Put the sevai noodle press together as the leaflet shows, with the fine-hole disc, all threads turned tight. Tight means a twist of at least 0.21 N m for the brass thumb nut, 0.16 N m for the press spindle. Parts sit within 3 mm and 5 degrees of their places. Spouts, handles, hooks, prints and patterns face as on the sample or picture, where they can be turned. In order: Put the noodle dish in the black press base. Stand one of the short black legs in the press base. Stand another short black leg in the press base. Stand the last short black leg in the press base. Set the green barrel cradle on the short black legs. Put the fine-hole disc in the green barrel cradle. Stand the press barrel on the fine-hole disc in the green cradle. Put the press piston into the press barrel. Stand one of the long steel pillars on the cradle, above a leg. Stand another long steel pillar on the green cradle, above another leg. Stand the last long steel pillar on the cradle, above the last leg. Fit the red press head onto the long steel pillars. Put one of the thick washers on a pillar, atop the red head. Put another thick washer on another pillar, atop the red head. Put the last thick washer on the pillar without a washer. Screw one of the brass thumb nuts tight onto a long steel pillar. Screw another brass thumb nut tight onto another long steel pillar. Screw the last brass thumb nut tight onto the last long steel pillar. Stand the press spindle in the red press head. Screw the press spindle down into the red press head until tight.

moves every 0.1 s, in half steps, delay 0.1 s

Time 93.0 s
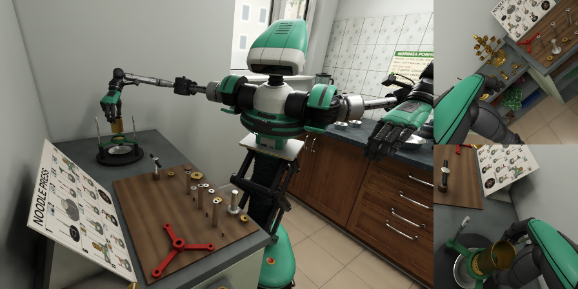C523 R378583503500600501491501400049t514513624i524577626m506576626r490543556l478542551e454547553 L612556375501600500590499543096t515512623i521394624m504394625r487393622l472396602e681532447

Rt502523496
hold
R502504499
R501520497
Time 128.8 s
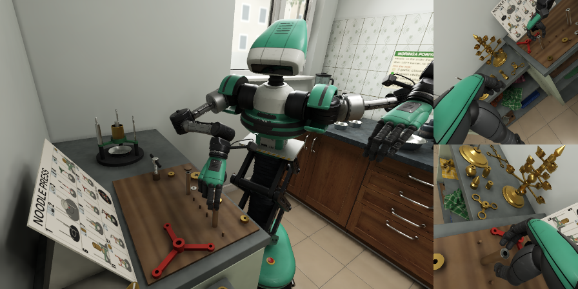C523 R503613384499600501475501403029t515525624i524568625m507569626r490540566l478539559e465576479 L612556375501600500590499543096t515512623i521394624m504394625r487393622l472396602e681532447

R500520500t500510500i500495500m500494499
Rt500503501i500495500m500495500
Rt500500499i500498499m500497499
Rt500505498i499496499m499495499r500500498l500500499
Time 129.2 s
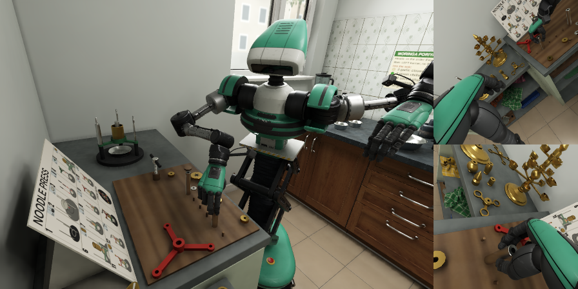C523 R503616383499600501475501403015t515532625i524561626m507561626r490540566l478539559e465577479 L612556375501600500590499543096t515512623i521394624m504394625r487393622l472396602e681532447

Rt501510496i499495498m499495497r500500497l501500497
Rt501511497
Rt501511497i499494498m500494498r500500497l501501497
R501494502r500500497
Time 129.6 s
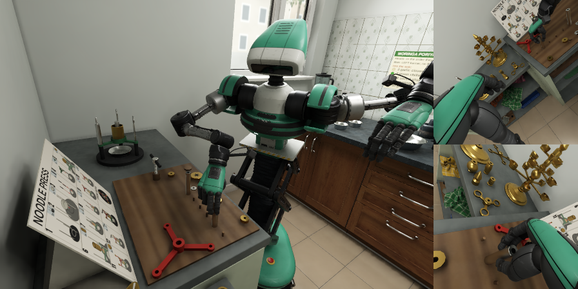C523 R503616383499600501475501403013t515532624i524559625m506559625r490540563l479539557e465577479 L612556375501600500590499543096t515512623i521394624m504394625r487393622l472396602e681532447

R501488502l500500498
R500468500r500500497l500500498
R502440499
R495416509r500501497l500501498e487462495
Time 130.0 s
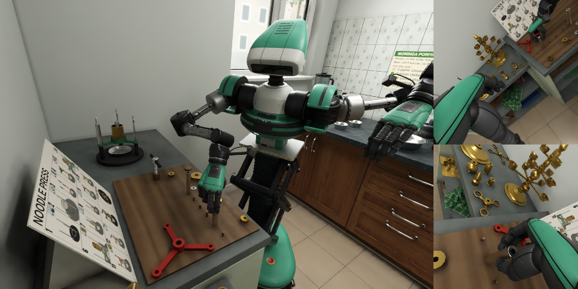C523 R503613383499600501475501403013t515532624i524559625m506559626r490540559l479540554e465575479 L612556375501600500590499543096t515512623i521394624m504394625r487393622l472396602e681532447

R480404524
R456410545
R441422565t500511497r500501499l500501499
R427438579
